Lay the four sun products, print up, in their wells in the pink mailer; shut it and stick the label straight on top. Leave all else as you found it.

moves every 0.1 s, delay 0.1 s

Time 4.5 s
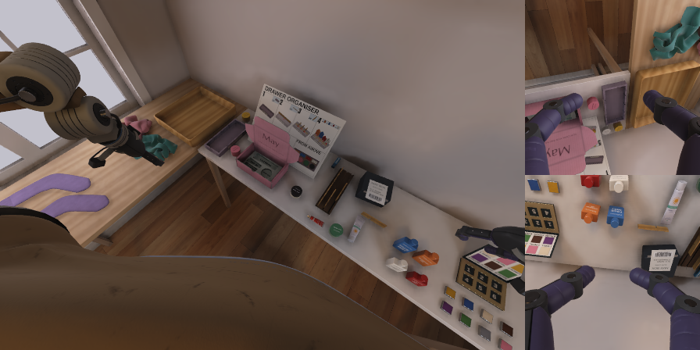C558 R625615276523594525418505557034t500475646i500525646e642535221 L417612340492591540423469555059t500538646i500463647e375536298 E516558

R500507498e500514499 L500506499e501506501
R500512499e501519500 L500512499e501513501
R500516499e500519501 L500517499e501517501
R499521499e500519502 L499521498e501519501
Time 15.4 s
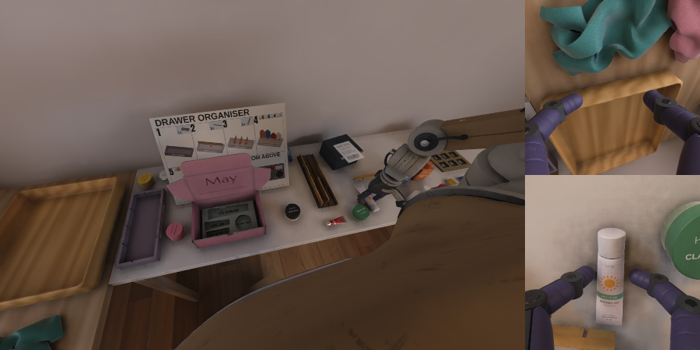C552 R597649340506599510403508479031t500476646i500523646e623540308 L366613240465591520407469479059t500538646i500463647e369537181 E468552

Rt500506498i500494499
Rt500510496i500486496
Rt500513495i500481494
R502500499i500484495
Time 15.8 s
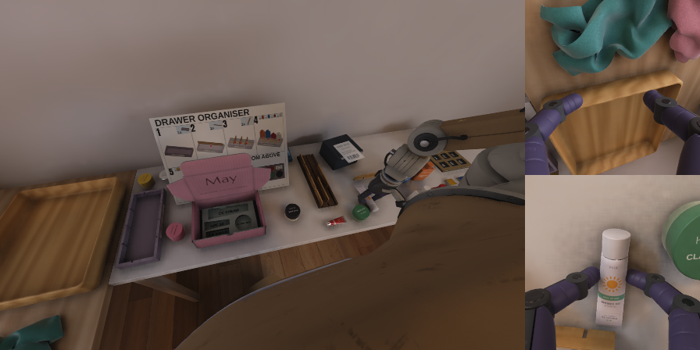C552 R597649340506599510403508479021t500481645i500519644e622540308 L366613240465591520407469479059t500538646i500463647e369537181 E468552

Rt500510497
hold
hold
R501485498
R498470498499497500500
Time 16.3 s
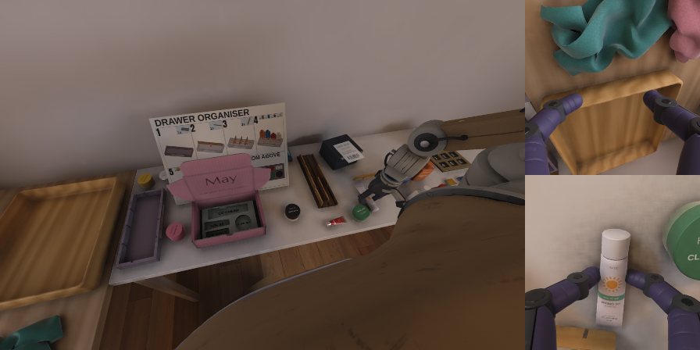C552 R597649340506599510403508479021t500481645i500519645e623540307 L366613240465591520407469479059t500538646i500463647e369537181 E468552

R491463497496488503500
R485463495493479506500
R483467494493474508500
R481470494493472509500
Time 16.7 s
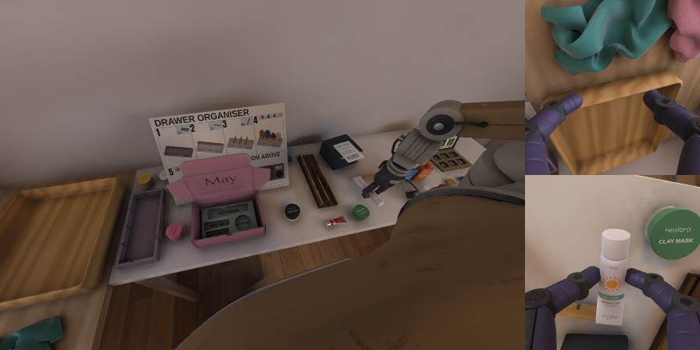C552 R592634338499600505409501458021t500481645i500519645e626537301 L366613240465591520407469479059t500538646i500463647e369537181 E468552

R481473494494472509500e499502502
R481473495495471510500e498501502
R480474495496471511500
R477475494497471512500
